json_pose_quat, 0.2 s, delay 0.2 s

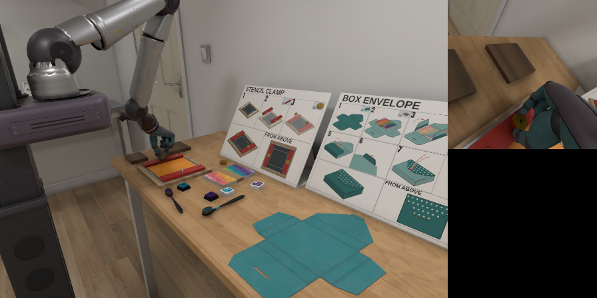R 368 214 38, -1 1 -100, 88 48 0, 11, tips 11 28 124, 15 63 124, 7 45 62, -10 42 56, -22 42 51. Base. Camera -23 -863 419, 50 80 -32, 83 -55 -8
{"arm": {"position": [0.368, 0.214, 0.038], "rotation": [0.005, -0.511, -0.859, -0.002], "gripper": 0.011, "thumb": [0.011, 0.028, 0.124], "index": [0.015, 0.063, 0.124], "middle": [0.007, 0.045, 0.062], "ring": [-0.010, 0.042, 0.056], "little": [-0.022, 0.042, 0.051]}, "base": [0.000, 0.000, 0.000]}

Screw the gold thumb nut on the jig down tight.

{"arm": {"position": [0.367, 0.213, 0.040], "rotation": [0.001, -0.867, -0.499, -0.004], "gripper": 0.000, "thumb": [0.022, 0.061, 0.110], "index": [0.020, 0.037, 0.113], "ring": [-0.010, 0.043, 0.056], "little": [-0.021, 0.042, 0.051]}}
